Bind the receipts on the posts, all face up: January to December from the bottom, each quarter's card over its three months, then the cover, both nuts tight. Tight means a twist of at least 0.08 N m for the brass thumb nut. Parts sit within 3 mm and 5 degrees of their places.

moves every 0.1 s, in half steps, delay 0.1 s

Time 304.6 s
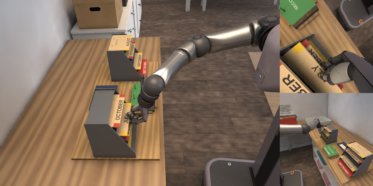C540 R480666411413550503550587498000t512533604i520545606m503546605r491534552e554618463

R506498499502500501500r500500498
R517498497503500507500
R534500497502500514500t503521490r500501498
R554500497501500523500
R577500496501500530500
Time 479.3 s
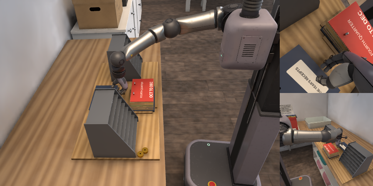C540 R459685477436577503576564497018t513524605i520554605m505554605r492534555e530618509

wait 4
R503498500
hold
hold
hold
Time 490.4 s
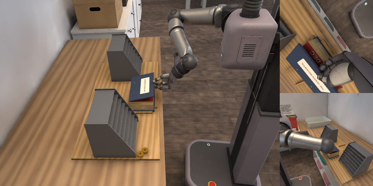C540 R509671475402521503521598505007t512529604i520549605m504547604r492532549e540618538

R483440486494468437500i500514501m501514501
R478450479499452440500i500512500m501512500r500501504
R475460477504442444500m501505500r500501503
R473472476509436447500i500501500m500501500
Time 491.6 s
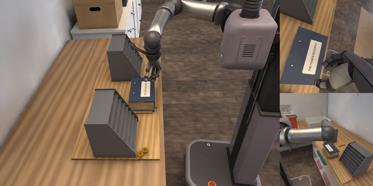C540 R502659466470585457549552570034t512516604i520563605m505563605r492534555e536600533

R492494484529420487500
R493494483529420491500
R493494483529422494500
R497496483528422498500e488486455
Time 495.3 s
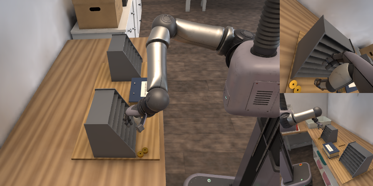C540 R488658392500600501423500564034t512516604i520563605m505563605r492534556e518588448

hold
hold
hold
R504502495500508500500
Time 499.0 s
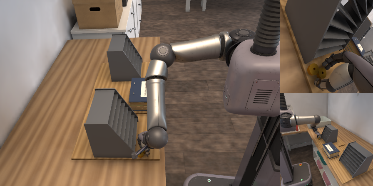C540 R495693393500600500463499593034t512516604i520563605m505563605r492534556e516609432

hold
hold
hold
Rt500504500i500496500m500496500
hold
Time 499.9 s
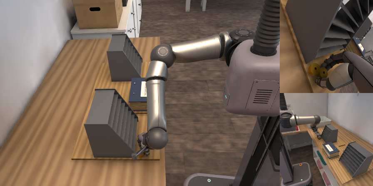C540 R495694393500600500463500593024t512521604i520557605m505557605r492534556e516610432

Rt500504500i500496500m500496500
Rt500499500i500496500m500501500
Ri500495500
Rt500505499i500499500m500498499
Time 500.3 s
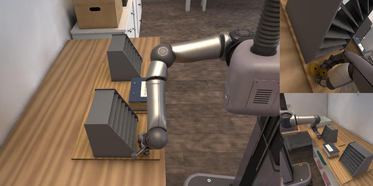C540 R495694393500600500463499593021t512521605i520554605m505556605r492534556e516610432

Rt501511498i499498499m500495499r500500498
hold
Rt501508498r500500497
Rt501508498i500497499m500495498
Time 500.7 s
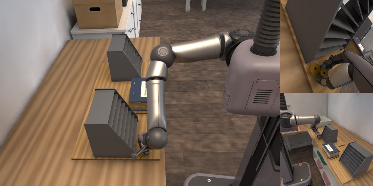C540 R495694393500600500463499593018t513523604i519553605m505555605r492534554e516610432

Rt501509498i500496499m500494498r500500498
Rr500500498
Rt500510498r500500498
Rt500510497r500500498
Rr500500498
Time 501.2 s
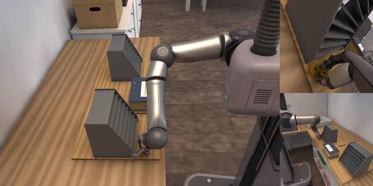C540 R495694393500600500463499593018t513524604i520553605m505555605r492534551e516610432

Ri499496499m500494498r500500498
R501496498t501511497r500501498
R501486498
R501470498i499495498
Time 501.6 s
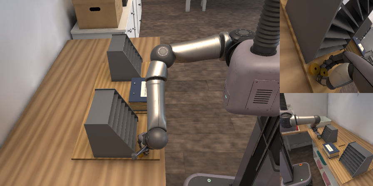C540 R495694393500600500463499593017t513524604i520553605m505555605r492534548e516610432

R501448498m500493497r499501499
R502426501
R502400501t500512497
R503382507r500501500
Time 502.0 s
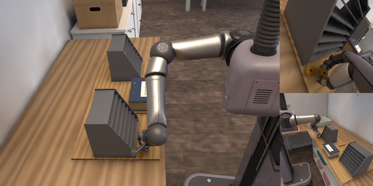C540 R495688393500600500463500593017t513524604i520553605m505555605r491535547e516606433

R507382532498492499500
R509396566500482500500t501513496m499493497
R515424602500470500500
R518450626501464498500e541444635
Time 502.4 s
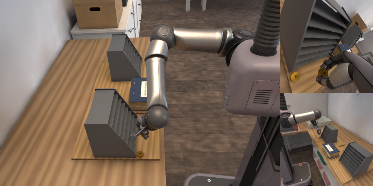C540 R495672395500600500461500592017t512524604i520553605m505555605r491536547e516594441

R519472637501460498500
R519486642501460498500
R513494643500458500500
R508496643500458500500
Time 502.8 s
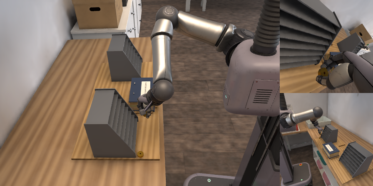C540 R498664417500600500442500581017t513524604i519553605m505555605r491536547e524585464

R500498643500458500500
R493500643501458498500e632510632
R484502642501460498500
R475504640502460501500
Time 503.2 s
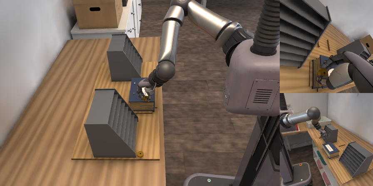C540 R497663441500600500425500566017t513524604i519553605m505555605r491536547e541583486

R469506638502460501500
R463508636502460501500
R459510636502460501500
R459512633502462501500
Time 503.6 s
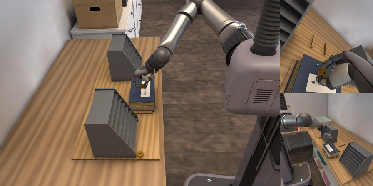C540 R493664463500600500412500548017t513524604i519553605m504555605r491536547e561588501

R462514618502466501500
R467514600502472501500
R477520570502480501500e511518505
R484524543502488501500
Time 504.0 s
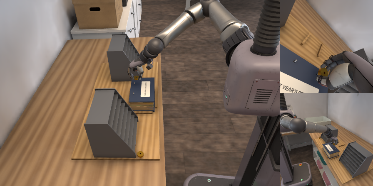C540 R486667482500600500405500530017t513524604i519553605m504555605r491536547e571593505

R493520520t499513497
hold
hold
hold
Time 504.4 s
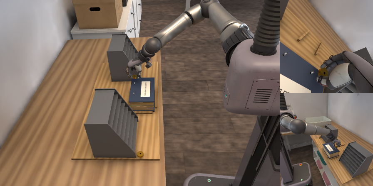C540 R484670488500600500403500525017t512524604i519553605m505555605r491536547e571594505

R501498498500500500500
hold
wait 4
R500498497t502513496m500492497
hold
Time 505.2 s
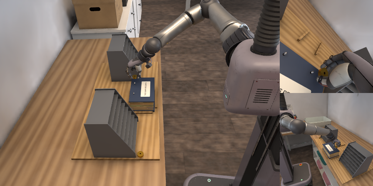C540 R484670488500600500403500525017t511524605i519553605m505555605r491536547e571594505

hold
R497506488e494512498
R495514479
R495516476
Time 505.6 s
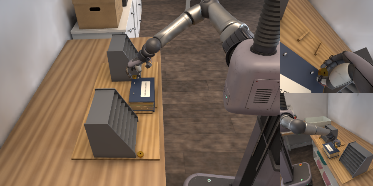C540 R484670488500600500403500525017t512524604i519553605m505555605r491536547e571594505

R497514480
R499512487
R500510493
R501508496
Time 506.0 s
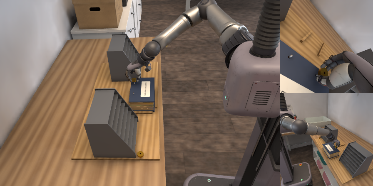C540 R483673485500600500403500525017t512524604i520553605m505555605r491536547e569596504

R501508498
R501508498
R501508498
hold
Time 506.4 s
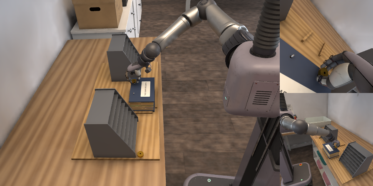C540 R483674484500600500403500525017t512524604i520553605m505555605r491536547e568596504

hold
hold
R501498498t500512496
R502488501
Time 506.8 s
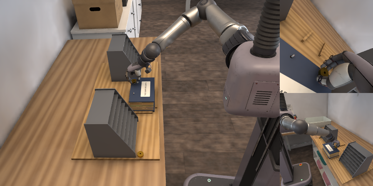C540 R483675484499600500403499525017t512524604i520553605m505555605r491536547e568596504

R503478512
R504470522
R505472521
hold
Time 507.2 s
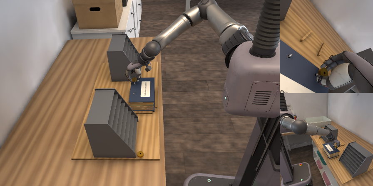C540 R484672486500600500403500525017t512524604i519553605m505555605r491536547e570596505

hold
hold
hold
R499506492
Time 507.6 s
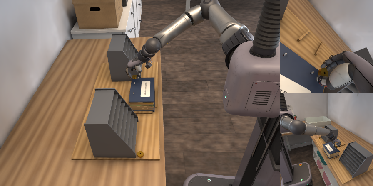C540 R484670488500600500403500525017t512524604i519553605m505555605r491536547e572596505

R497512483
R497516480
R498516482
R499512487
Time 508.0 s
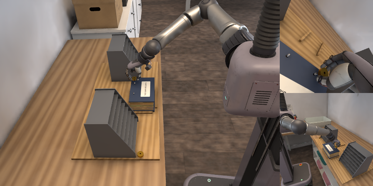C540 R484672486500600500403500525017t512524604i519553605m505555605r491536547e570595505

R500512493
R501510496
R500508497
R500506497
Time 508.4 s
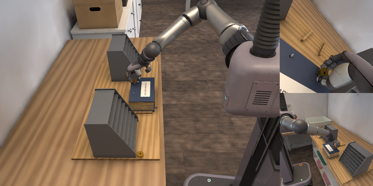C540 R483674485500600500403500525017t512524604i519553605m505555605r491536547e568595504

R501508498
hold
hold
hold
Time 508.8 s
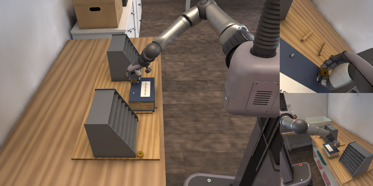C540 R483675485499600500403499525017t512524604i519552604m505555605r491536547e568595504

R501498498
R502488501
R503478510
R505470521
R506472519500498500500
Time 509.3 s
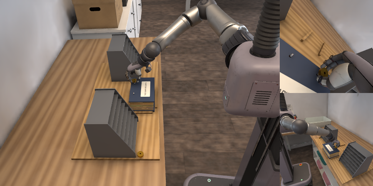C540 R483674485500600500403500525017t512524604i519553604m505555605r491536547e569595504

hold
hold
hold
hold
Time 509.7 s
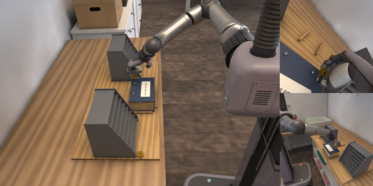C540 R484670488500600500403500524017t512524604i519553604m505555605r491536547e572595505

hold
R497506488
R495514476
R494518474
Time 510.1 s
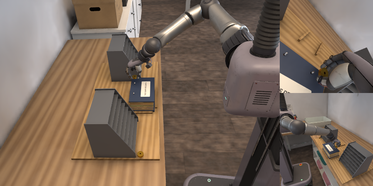C540 R484671487500600500403500524017t512524604i519553604m505555605r491536547e572595505

R497516480
R499512487
R500510493
R501508496
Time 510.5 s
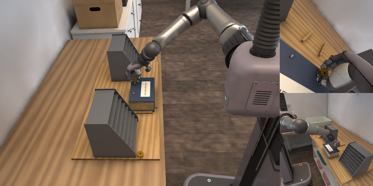C540 R483674484500600500403500524017t512524604i519553604m505555605r491536547e568595504

R500508497
R501508498
hold
R500506500
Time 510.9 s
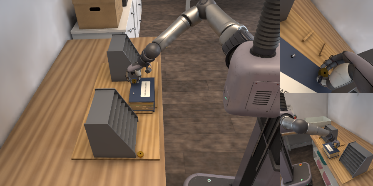C540 R484675484500600500403500524017t512524604i519552604m505555605r491536547e568595504

Ri500496499m500491496
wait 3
Rt500510498i499498500m500494498
Rt500503499i500499500m500498499
R500500497t500499500i500501500m500501500
Rt500498500i500502500m500502500
Rt500498500i500504500m500503500
Rt500496500i500505500m500504500
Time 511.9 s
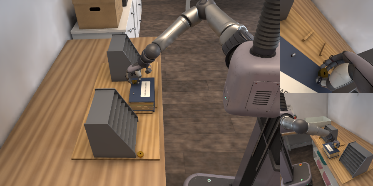C540 R483676484500600500403500524020t512521604i520553605m505556604r491536547e567595504

Rt500492500i500510500m500508500r500499504
Rt501493500i500509500m500508501r500498505
Rr500498506
Ri500503500r500499504
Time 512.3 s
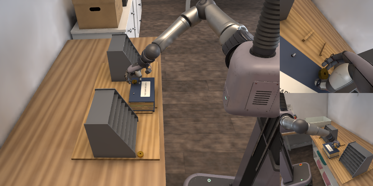C540 R483676484500600500403500524035t512514604i520562605m505563605r491535550e567595504

Rm501501500r500500503
hold
hold
R501498498
R502498501500500497500
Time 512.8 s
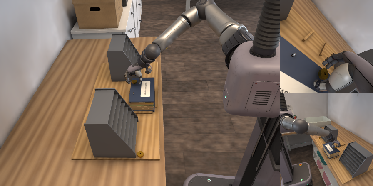C540 R483676484500600500403500524040t513513604i520565605m506566605r491534555e567595504

R498500503498502489500
R494504505495502479500
R486508505492502467500e445476477
R479510505490500463500e432480471
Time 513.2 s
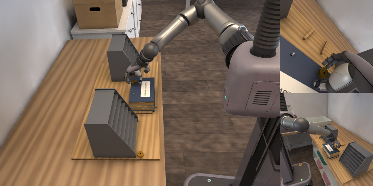C540 R483676485506600499403507525040t513513604i520565605m506566605r491534555e565594503

R471508492492500470500e432484468
R462504480
R457500481
R455498494498500499500
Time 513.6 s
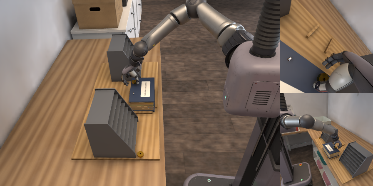C540 R479678484522597495406523524044t512509604i520565605m506566605r491534555e555591498

R461498516t500505500
R474498533t499507500
R495498541t497507500
R518498540
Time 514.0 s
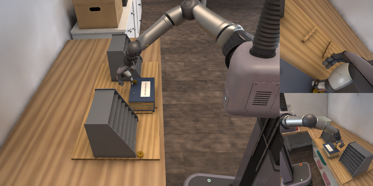C540 R473677485522597494406523524040t517513604i520565605m506566605r491534555e550591495

R536500526t493501500
R547500507t494498500
R542500483t495494500
R531500463t499492500
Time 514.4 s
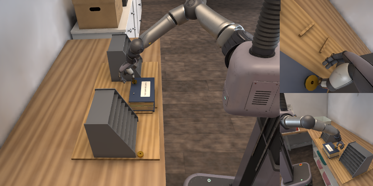C540 R478678490522597494406523524032t509521604i520565605m506566605r491534555e554592498

R507498456t502491501
R487498456t506492501
R468496469t509497501
R458496490t509502501
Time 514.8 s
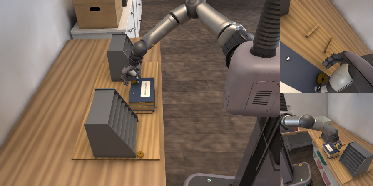C540 R479678484522597494406523524046t507506604i520565605m506566605r491534555e555591498

R461498514t506506500
R474498533t503508500
R496500539t500508500
R518500540t496507500
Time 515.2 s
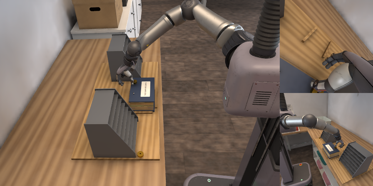C540 R473677486522597494406523524043t520510605i520565605m506566605r491534555e550591495

R536500526
R546502508t492500500
R543502484t492494500
R536502464t494489501
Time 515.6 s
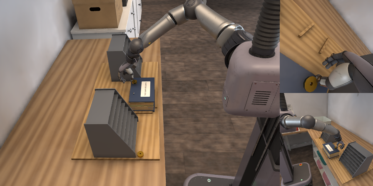C540 R476677490522597494406523524029t516524603i520565605m506566605r491534555e554592498

R514500453t498486501
R491498451t504486501
R467496467t508492501
R457498488t510498501
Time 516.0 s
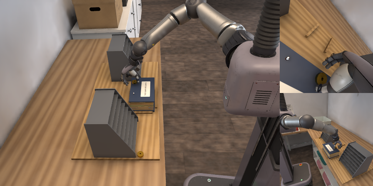C540 R479678484522597494406523524046t506506603i520565605m506566605r491534555e555591498

R462500515t508504501
R474500533t504507501
R496500539t500509500
R516498539t496509500
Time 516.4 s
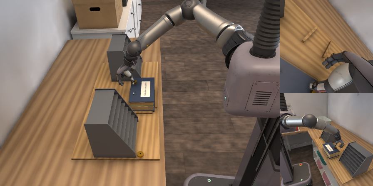C540 R473677485522597494406523524047t521506605i520565605m506566605r491534555e550591496

R535500527t492508500
R546502511t489503500
R547504487t490496500
R538504468t491490501
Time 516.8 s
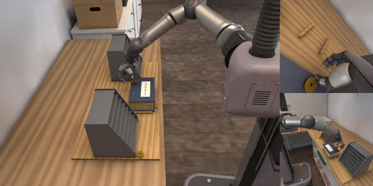C540 R476677490522597494406523524027t515525603i520565605m506566605r491534555e553592498

R516502454t496485502
R492500453t501483502
R470498463t507488501
R458498482t511496501
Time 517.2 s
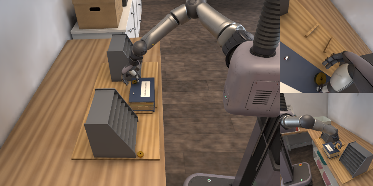C540 R479678485522597494406523524046t503507604i520565605m506566605r491534555e555591498

R465498497t510503501
Rt507508501
Rt503510500
Rt500509500
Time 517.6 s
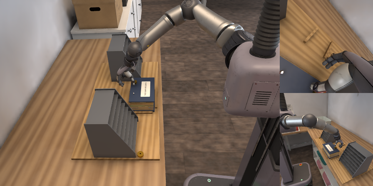C540 R474678484522597494406523524046t516507605i520565605m506566605r491534555e550591495

Rt498505500
Rt497502500
R500498500
R498498506t498500500
R497498510t498500500
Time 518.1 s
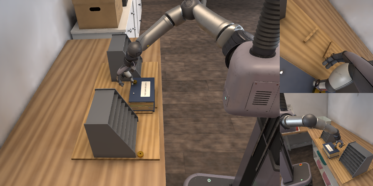C540 R474678484522597494406523524040t514513605i520565605m506566605r491534555e550591495

R497498515t497500500
R497498515
R501498516t495500499
R504500515t494499499
